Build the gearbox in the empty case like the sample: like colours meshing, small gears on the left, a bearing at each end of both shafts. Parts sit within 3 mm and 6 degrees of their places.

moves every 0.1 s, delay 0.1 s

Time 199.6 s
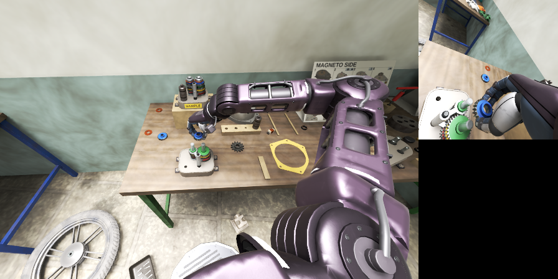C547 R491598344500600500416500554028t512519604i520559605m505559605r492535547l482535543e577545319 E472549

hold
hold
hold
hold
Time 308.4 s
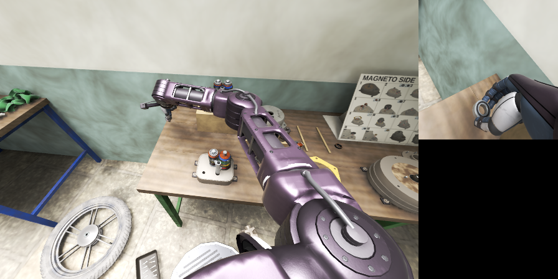C547 R453608382500600500474500596024t514519604i519556605m504553605r491536547l482535542e521561330 E471549

R483499495500497500500 B498501486
R484499495501497500500 B498501487
R485500496501497500500t502526491i499485495m500491496 B498502487
R486500496500497500500 B498502488
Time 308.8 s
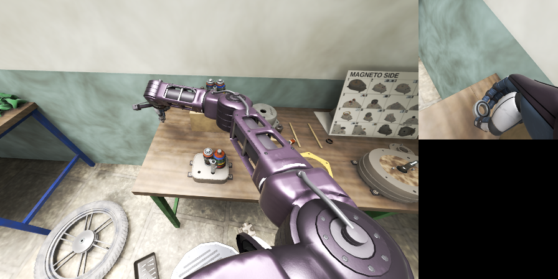C547 R446608381500600500469500595024t514519604i519556605m504553605r491536547l482535542e515562329 E471549

R486498495500497500500 B498502489
R487498496 B498501490
R489499496500498500500 B499501491
R490499496500498500500 B499501491
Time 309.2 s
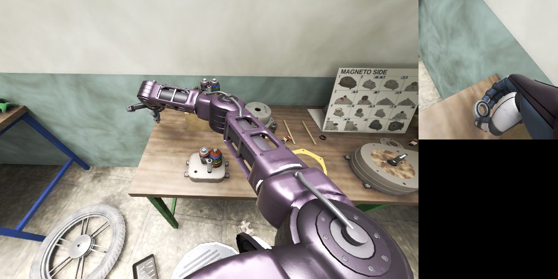C547 R441608379500600500466500594024t513519604i519556605m504553605r491536547l482535542e510562328 E471549

R490500496500498500500 B499501492
R491499496 B499501493
R492499496501499500500 B499501493
R493499497501499500500 B499501494
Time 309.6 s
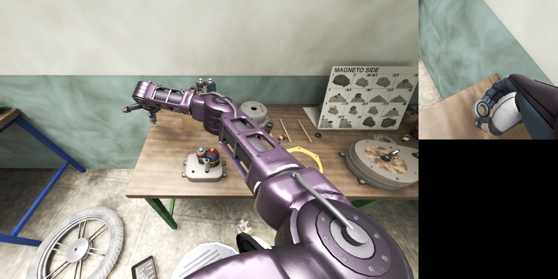C547 R437608378500600500464500593024t513519604i519556605m504553605r491536547l482535542e507562327 E471549

R495499497500499500500 B499500495
R495499497500499500500 B499500496
R496499498500499500500 B500500497
R497499498 B500501498
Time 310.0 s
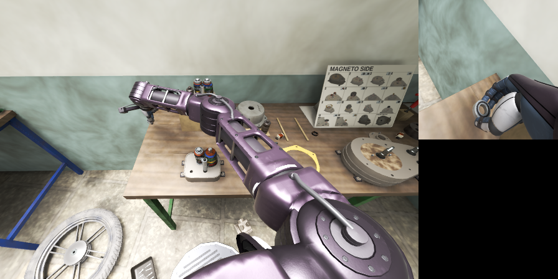C547 R435608378500600500463500593024t513519604i519556605m504553605r491536547l482535542e505562326 E471549

hold
R498499498
hold
hold
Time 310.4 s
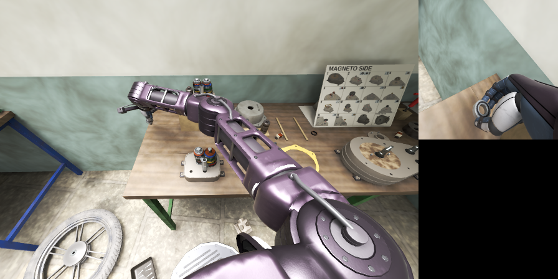C547 R434608377500600500462500593024t513519604i519556605m504553605r491536547l482535542e505562326 E471549

R519496488500499500500t501526491m500491497
R538493476500498500500
R551491471500497500500t502528490i499484494m500490496e567494516
R552491470500496500500t504531488i498483493m500487494e563482511
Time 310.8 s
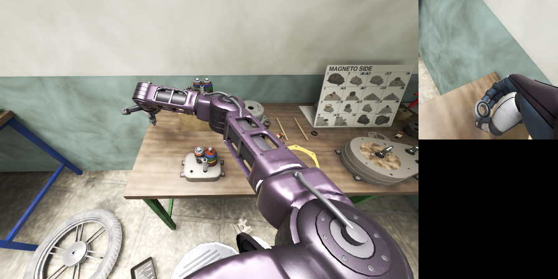C547 R444606372500600500461500592024t511519604i519556605m504554605r491536547l482535542e522561331 E472549

R549492470t506534486i498481493m500485493e559480505
R549493469499497500500t507535485i497481493e555478501
R549493469499497500500e554481496
R550492470499497499500e553487492
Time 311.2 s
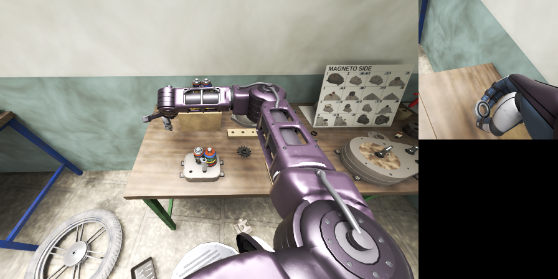C547 R464603360499600501456499590023t510520604i521556605m505554605r491536547l482535542e545552332 E471549

R549491470499497499500e552492488
R549493470499497499500e553497484
R549492470499496500500e553498479
R549492470499496500500e553498475
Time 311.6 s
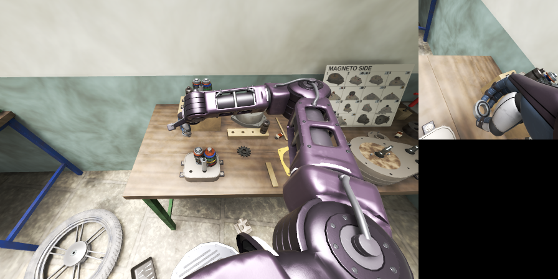C547 R484601349500600501453499588023t511520604i521556605m505554605r491536547l482535542e566551325 E471549

R549492470499497499500t508535485i497480492e552498470
R546492471499497499500e549499467
R530494481e532499476
R511498492e513500489
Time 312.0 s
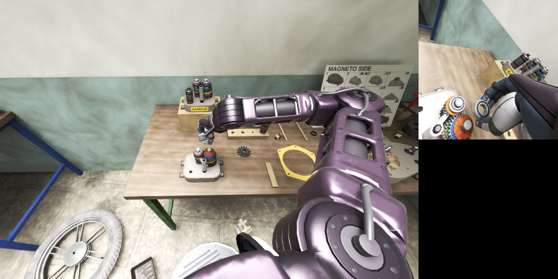C547 R502598338499600500449499586023t512520604i522556605m505554605r491536547l482535542e583551314 E472549

Re503500498
hold
hold
R500499499t505528490i495483494m499489496
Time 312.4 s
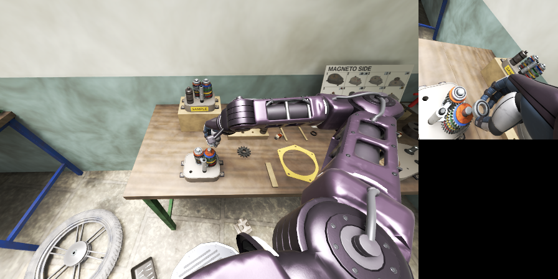C547 R504598337500600500448500586022t513520604i522556605m505553605r491536547l482535542e584551314 E472549

R499501499t505525491i495484494m500492496
R496509498501500500500
R493517497502500501500
R493518498
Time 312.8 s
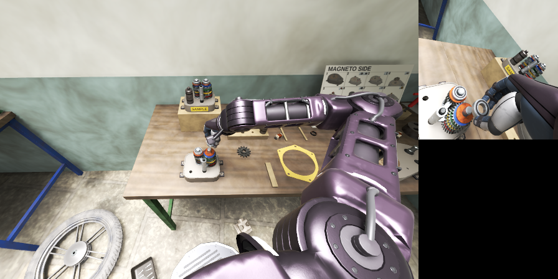C547 R503600337500600500448499586023t516519604i519557605m505552605r491536547l482535542e583553315 E471549

R496513499t500525491m500493497
R499510500
R500509499
R500505499
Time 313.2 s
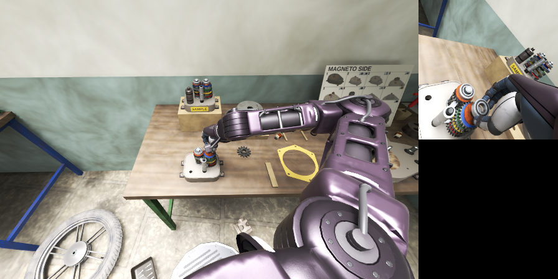C547 R502606337499600501448498586023t515519604i519557605m505553605r491536547l482535542e582555315 E471549

Rt501527490m500491496
Rt502530489i498481494m500490496
Rt502534486i498480492m500488494
Rt502535485i498479492m499487494
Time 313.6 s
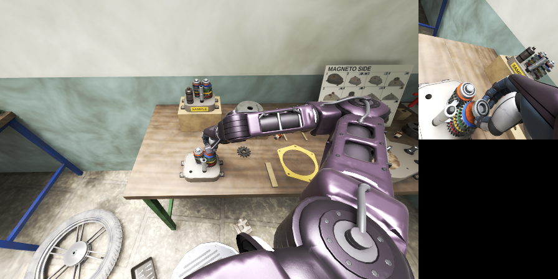C547 R502606337499600502448498586023t514519604i520557605m505553605r491536547l482535542e582555315 E471549

R499500499
R499497499
R499496500500496500500
R499496500501490500500t505527491i496482494m501492497
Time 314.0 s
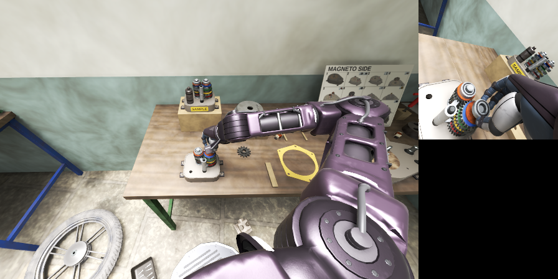C547 R502606336499600501448498585021t511521604i522556605m504552604r491536547l482535542e582554315 E471549

R499499500501488500500t506524492i496483494m501493497
R499503499500492500500
R499506499
hold
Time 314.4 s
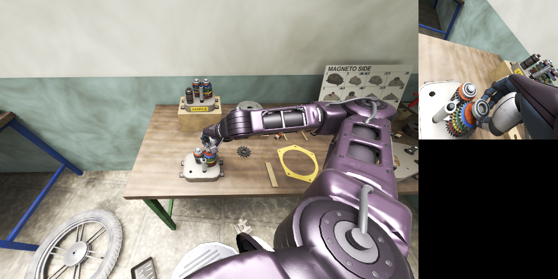C547 R501606337499600502438498578022t512520604i521557605m504553605r491536547l482535542e584555314 E471549

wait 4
R500500499
hold
hold
Rt505524492i496482493
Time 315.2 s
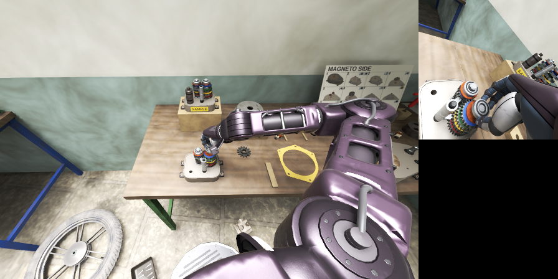C547 R502607337499600501438498578022t512520604i521557605m504553605r491536547l482535542e584555313 E471549

hold
hold
R500502499
R500504499
